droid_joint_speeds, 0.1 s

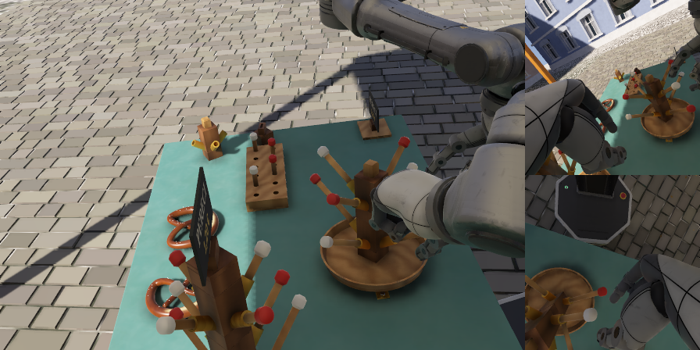R joints 89 19 -77 107 -101 94 138, 428 40 261, 65 -39 -65, -54 37 -76, 24, tips 14 23 134, 16 79 136, 7 47 80, -11 44 71. L joints 64 76 -58 111 128 -49 -37, 579 207 322, -8 -28 -96, -27 93 -25, 12, tips 15 -31 134, 16 -71 136, 7 -47 80, -11 -44 71. Torso joints 727. Base. Camera 835 669 772, -15 -83 -54, -96 26 -13

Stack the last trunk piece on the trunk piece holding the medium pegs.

[0.04, 0.25, 0.12, 0.04, 0.42, 0.14, -0.69, 0.64, -0.004, -0.025, 0.000, -0.003, 0.027, 0.000, 0.000, 0.000, 0.000, 0.000, 0.000, 0.000, 0.02, -0.02, -0.01, 0.00, -0.02, 0.00, 0.03, 0.88, 0.000, 0.000, 0.000, 0.000, 0.000, 0.000, 0.000, 0.000, 0.000, 0.000, 0.000, 0.000, 0.000, 0.000, 0.000, 0.00]
